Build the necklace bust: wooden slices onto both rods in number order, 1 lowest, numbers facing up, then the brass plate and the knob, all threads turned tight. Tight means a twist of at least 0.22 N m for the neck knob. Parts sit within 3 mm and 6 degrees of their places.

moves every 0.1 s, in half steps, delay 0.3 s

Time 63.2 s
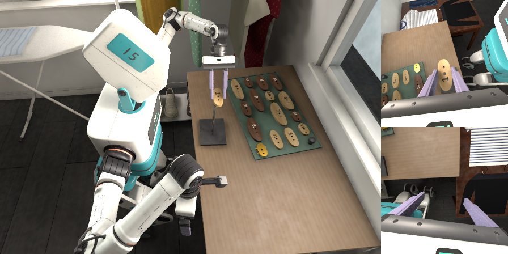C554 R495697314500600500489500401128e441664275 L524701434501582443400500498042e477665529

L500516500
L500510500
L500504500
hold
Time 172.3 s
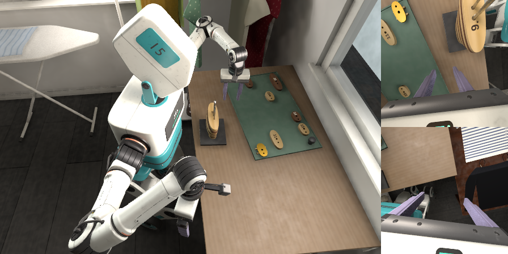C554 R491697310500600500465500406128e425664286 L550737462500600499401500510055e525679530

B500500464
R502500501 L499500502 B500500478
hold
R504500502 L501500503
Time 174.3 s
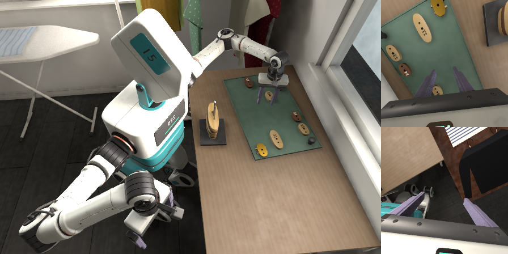C554 R470697303500600500448500415128e405664291 L594743468498600499400498507055e541686519

L550514599503486497500
L541512604503486497500
L536512606501486498500
L534512605501486498500
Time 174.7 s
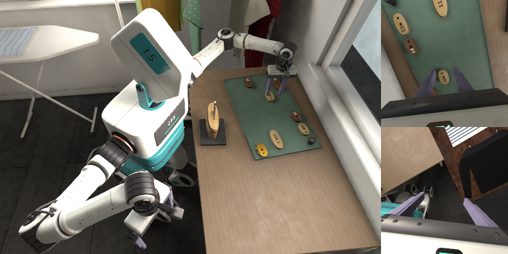C554 R470697303500600500448500415128e405664291 L608745487499600499400499496055e540687520

L534518601503486499500
L533532587503488499500
L529544572503492499500
L525544548
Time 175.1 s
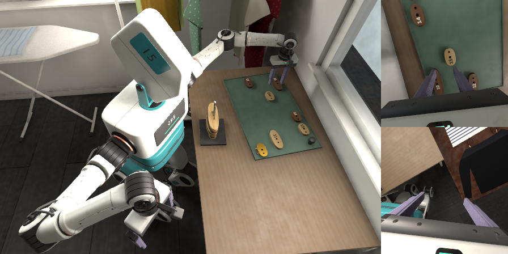C554 R470697303500600500448500415128e405664291 L615748510499600499401499485055e542687518

L517534525
L511520509
hold
L502500501
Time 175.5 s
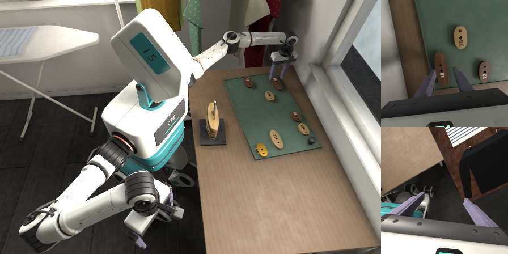C554 R470697303500600500448500415128e405664291 L620757524499600500402499480055e547688513

hold
hold
hold
L500510500
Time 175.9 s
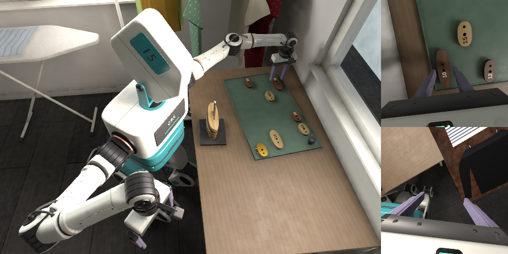C554 R470697303500600500448500415128e405664291 L621759525499600500402500480055e547688512

L502518501
L502522501
L501522498
L500520500
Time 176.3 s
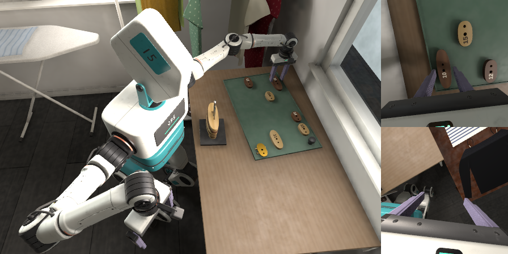C554 R470697303500600500448500415128e405664291 L621761525500600500402500480055e548689512

L500516500
hold
hold
hold
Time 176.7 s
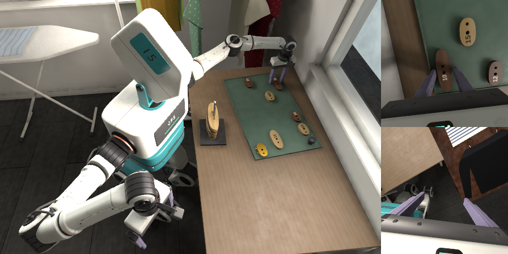C554 R470697303500600500448500415128e405664291 L621765525500600500402500480055e548690512

L500500500500500500477
hold
hold
hold
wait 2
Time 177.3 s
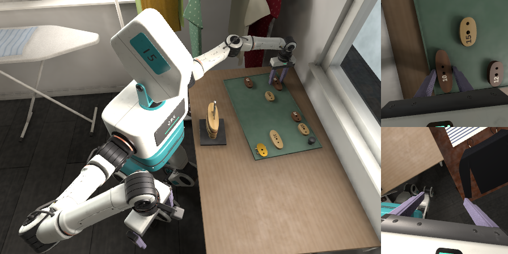C554 R470697303500600500448500415128e405664291 L622765525500600500402500480046e548690512

L500492500
L500476500
L496454494
L489436486500502500500
L475436467500504500500
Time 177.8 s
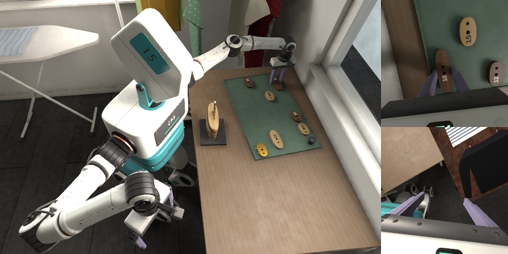C554 R470697303500600500448500415128e405664291 L622763525500600500402500480045e548690512

L460448443500508500500
L450460430500510500500
L445466423499512502500
L444468420498512504500
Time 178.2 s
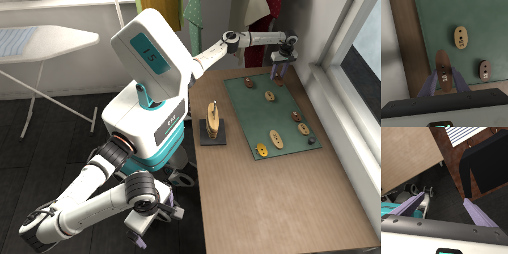C554 R470697303500600500448500415128e405664291 L618751519501600500402501483045e541688519

L444468420498512504500
L446470424498510504500
L453474433499508502500
L462482448497508501500
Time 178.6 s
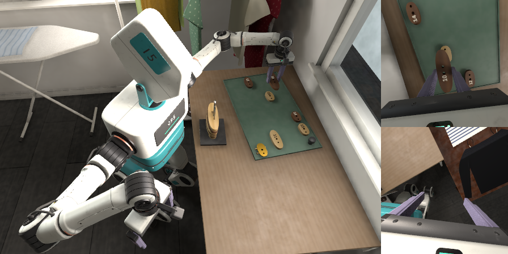C554 R470697303500600500448500415128e405664291 L606744503501600501400501491045e535692524

L474488464497506503500
L486494478
hold
L499500497
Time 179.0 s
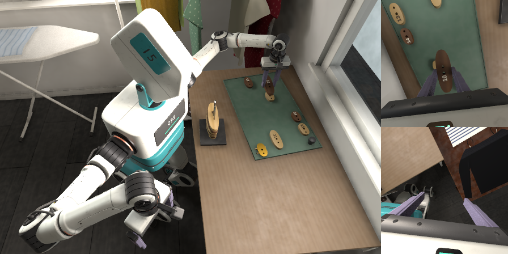C554 R470697303500600500448500415128e405664291 L597738490501600500400501497045e534692525

hold
hold
B500500504
B500500515
B500500531
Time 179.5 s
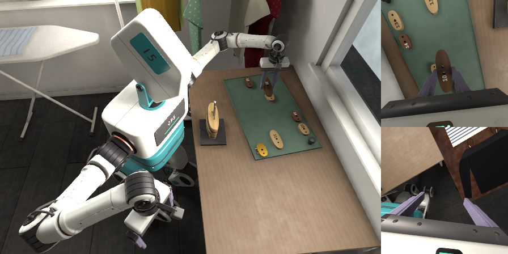C554 R470697303500600500448500415128e405664291 L596738488500600500400500498045e534692525

R502500501 L498500504 B500500546
B500500558
R502500501 B500500566
B500500569
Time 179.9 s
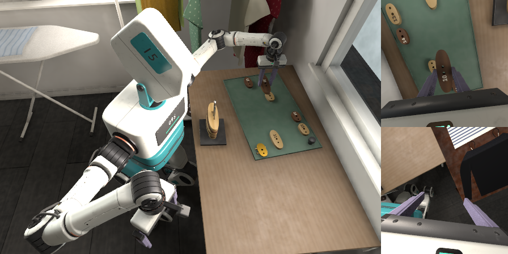C554 R480697306500600500455500411128e415664288 L589738501500600500401500489045e525692532

L499500502 B500500568
B500500562
L500500500502500501500 B500500553
L501498498 B500500541
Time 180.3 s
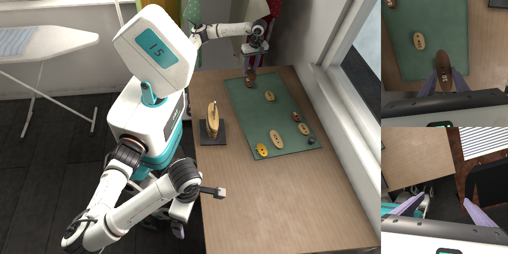C554 R500697314500600500472500404128e443664285 L572738525500600499404500472045e500692546

B500500526
R498500499 L501500498
L503500497
hold
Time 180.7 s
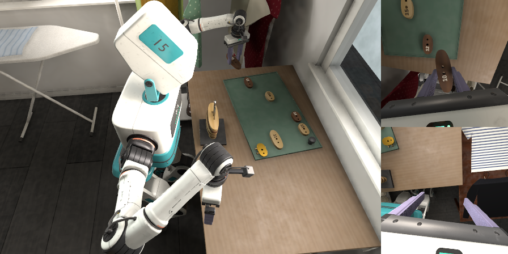C554 R514697323500600500486500401128e460664285 L555738543500600500409500458045e483692552

hold
hold
L497494483500502500500
L493490462500504500500
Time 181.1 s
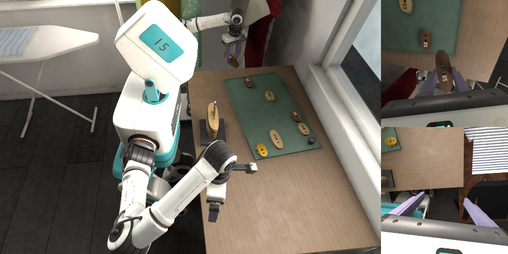C554 R515697323500600500487500401128e460664285 L555738543500600500409500457045e483692551

L488484438500508500500
L485478421500510500500
L482474409500512500500
L480472401497512501500
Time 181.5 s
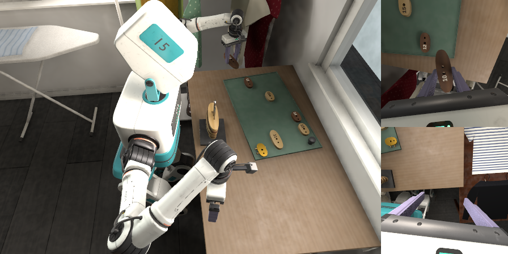C554 R515697323500600500487500401128e460664285 L554736537500600500409500459045e484692551

L482472398497512501500
L480472397499512502500
L480472397499514502500e539460482
L480472397497514501500
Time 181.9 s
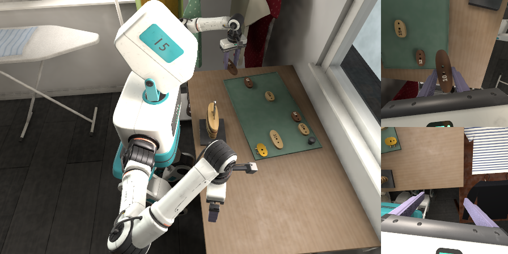C554 R515697323500600500487500401128e460664285 L549730515500600501405501469045e488688550

L482472398497512501500
L482474398497512501500
L481472395497512501500
L481472395497512501500e549446454
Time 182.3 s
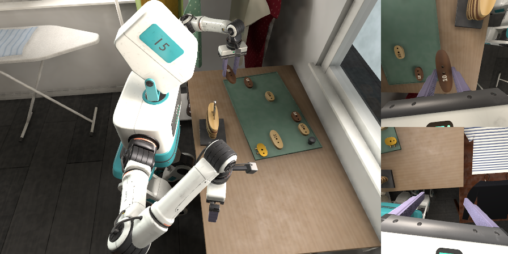C554 R515697323500600500487500401128e460664285 L545724492500600501402500478045e497679545

L481472395497512501500e548442447
L482470398498512499500e548446442
L481466400498512499500e545446434
L482462402497512501500e540448430
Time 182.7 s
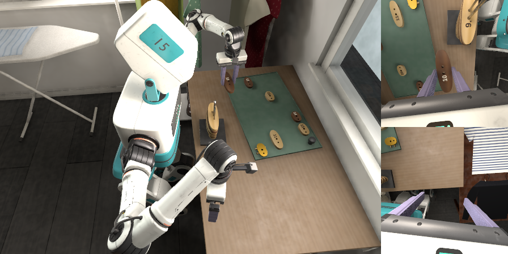C554 R515697323500600500487500401128e460664285 L541718470500600501401500487045e508668535

L483456411497510501500e530452432
L485454425498508499500
L488460449
L492470470
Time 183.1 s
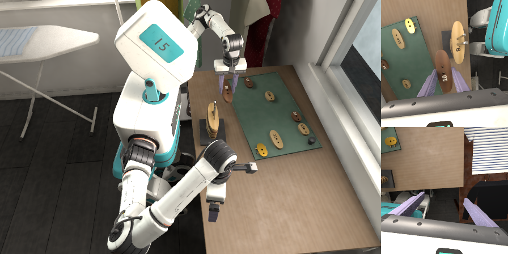C554 R515697323500600500487500401128e460664285 L537711452500600501400500495045e517656520

L495484487
L500494496
hold
hold
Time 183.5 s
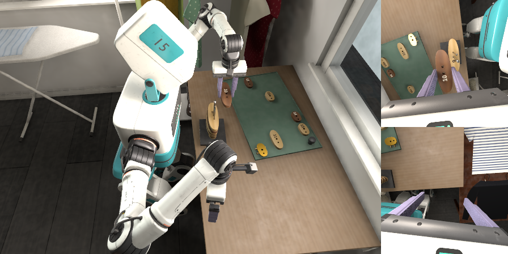C554 R515697323500600500487500401128e460664285 L535703442500600500400500497045e519651513

hold
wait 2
L484498493
L465498485
L453498479
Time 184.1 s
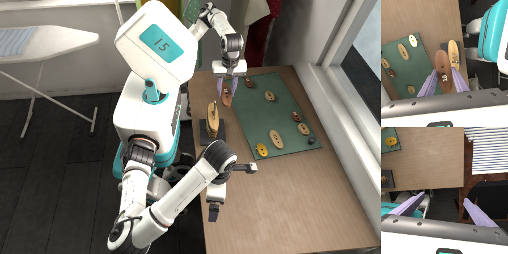C554 R515697323500600500487500401128e460664285 L535703441500600500400500497045e519651513

L448498479
L459502484499500502500
L478510490
L491516496
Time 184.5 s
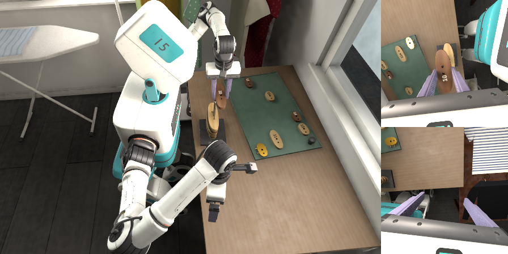C554 R515697323500600500487500401128e460664285 L525703437501600500400501497045e518648511

L498518499e499500502
L500520500
L500526500
L500536500
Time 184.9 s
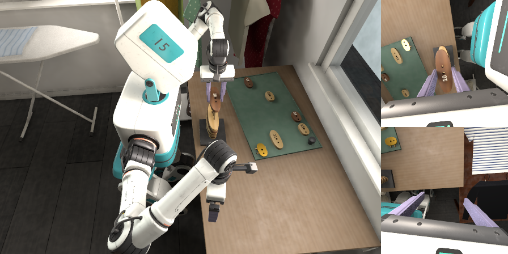C554 R515697323500600500487500401128e460664285 L523706436500600500400500497045e518648511

L502544501
L500560500
L500574500
L500570500e513518499
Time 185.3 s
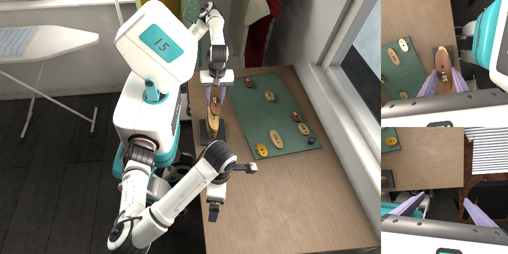C554 R515697323500600500487500401128e460664285 L523715436500600500400500497045e520651511

L500554500
L500536500
L500524500500498500513
hold
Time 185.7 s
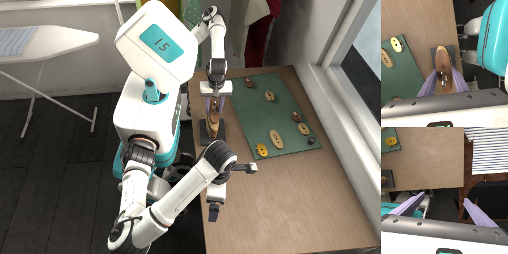C554 R515697323500600500487500401128e460664285 L523729436500600500400500498045e523655511

L500502500
hold
hold
hold
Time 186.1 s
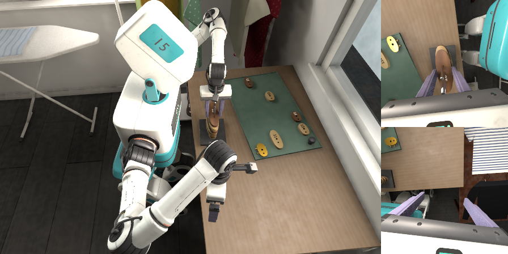C554 R515697323500600500487500401128e460664285 L523731436500600500400500497058e524656511

L500486511
L503474523
L514470541
L531474553
L562482543
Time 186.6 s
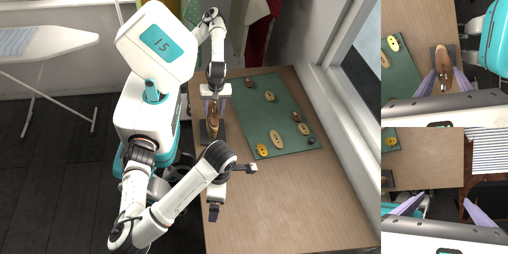C554 R515697323500600500487500401128e460664285 L523727440500600500400500497058e522656514

L589492522e504514506
L601504504e518508484
L602510493e528508471
L600520483501498498500e535510461
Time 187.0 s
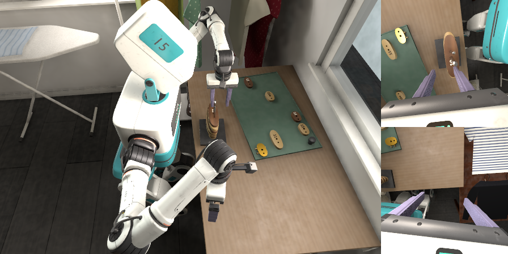C554 R515697323500600500487500401128e460664285 L535724447499600499400499496058e520660521

L597528473501494498500
L592536465501492498500
L589542458499490497497
L586546455499490497500
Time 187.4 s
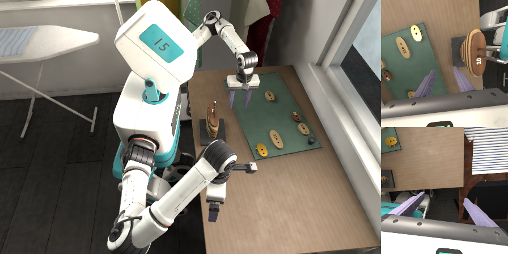C554 R515697323500600500487500401128e460664285 L559729443499600500400499494058e527663513

L583546452499492497500
L583546452500492496500
L582546453500492496496
L582550453499492497500
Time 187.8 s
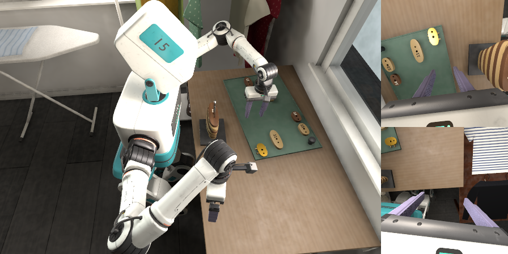C554 R515697323500600500487500401128e460664285 L577738434498600500401498487058e536668499

L579554456499492497500
L568558465499494497500
L555558474
L539550482
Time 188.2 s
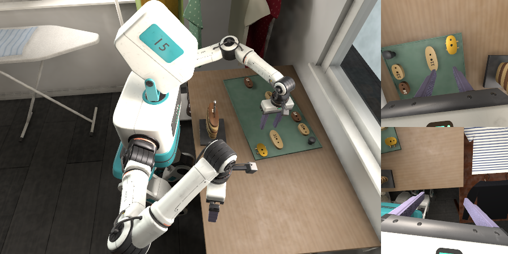C554 R515697323500600500487500401128e460664285 L592748426499600500402499482054e542677481

L525536489
L511518494
L504506495501498498500
L501502498
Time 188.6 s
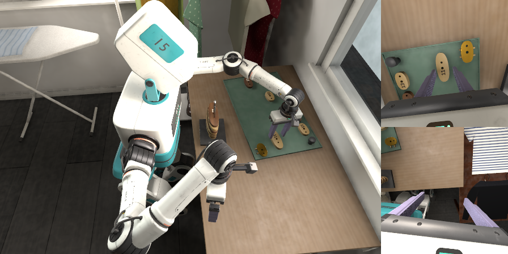C554 R515697323500600500487500401128e460664285 L601758423499600500402499480054e543685470

hold
hold
hold
L501508498
